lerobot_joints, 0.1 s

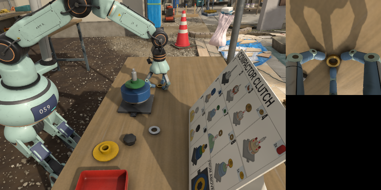R joints -28 50 66 -6 55 3, 539 299 -1, 1 0 -100, 89 46 1, 43, tips 0 -31 132, 25 15 132, -26 14 132. Torso joints 216. Base. Camera 838 -500 480, -38 76 -52, 91 41 -6
{"j1.pos": -27.7, "j2.pos": 50.5, "j3.pos": 65.6, "j4.pos": -5.8, "j5.pos": 54.8, "j6.pos": 3.5, "grip.pos": 30, "thumb_x.pos": 0.0, "thumb_y.pos": -30.7, "thumb_z.pos": 131.6, "index_x.pos": 25.2, "index_y.pos": 14.5, "index_z.pos": 131.7, "middle_x.pos": -25.5, "middle_y.pos": 14.0, "middle_z.pos": 131.8, "t1.pos": 215.6, "forward.pos": 0.0, "left.pos": 0.0, "turn_left.pos": 0.0}

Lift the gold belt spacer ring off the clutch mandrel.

{"j1.pos": -27.7, "j2.pos": 50.5, "j3.pos": 65.5, "j4.pos": -5.8, "j5.pos": 54.7, "j6.pos": 3.5, "grip.pos": 36, "thumb_x.pos": 0.0, "thumb_y.pos": -33.6, "thumb_z.pos": 132.6, "index_x.pos": 29.6, "index_y.pos": 17.0, "index_z.pos": 132.8, "middle_x.pos": -28.2, "middle_y.pos": 16.7, "middle_z.pos": 132.8, "t1.pos": 215.6, "forward.pos": 0.0, "left.pos": 0.0, "turn_left.pos": 0.0}
